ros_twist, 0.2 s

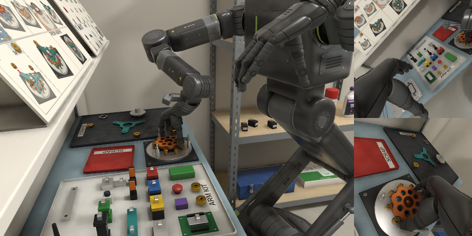R 371 -119 778, 8 4 -100, 31 -95 -2, 54, tips 15 0 125, 15 94 126, 6 45 62, -10 43 56, -22 41 51. L 303 263 1052, -1 0 -100, -91 41 1, 96, tips 15 12 123, 21 -106 124, 4 -106 125, -13 -107 122, -28 -104 102. Base. Camera 648 648 1185, -34 -86 -38, -92 38 -4

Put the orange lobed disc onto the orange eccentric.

right_twist: {linear: {x: 0.001, y: 0.000, z: -0.023}, angular: {x: 0.00, y: 0.00, z: 0.00}}
right_gripper: {position: 0.039}
right_thumb: {thumb_x: 0.000, thumb_y: 0.000, thumb_z: 0.000}
right_index: {index_x: 0.000, index_y: 0.000, index_z: 0.000}
right_middle: {middle_x: 0.000, middle_y: 0.000, middle_z: 0.000}
right_ring: {ring_x: 0.000, ring_y: 0.000, ring_z: 0.000}
right_little: {little_x: 0.000, little_y: 0.000, little_z: 0.000}
left_twist: {linear: {x: 0.000, y: 0.000, z: 0.000}, angular: {x: 0.00, y: 0.00, z: 0.00}}
left_gripper: {position: 0.096}
left_thumb: {thumb_x: 0.000, thumb_y: 0.000, thumb_z: 0.000}
left_index: {index_x: 0.000, index_y: 0.000, index_z: 0.000}
left_middle: {middle_x: 0.000, middle_y: 0.000, middle_z: 0.000}
left_ring: {ring_x: 0.000, ring_y: 0.000, ring_z: 0.000}
left_little: {little_x: 0.000, little_y: 0.000, little_z: 0.000}
cmd_vel: {linear: {x: 0.000, y: 0.000}, angular: {z: 0.00}}
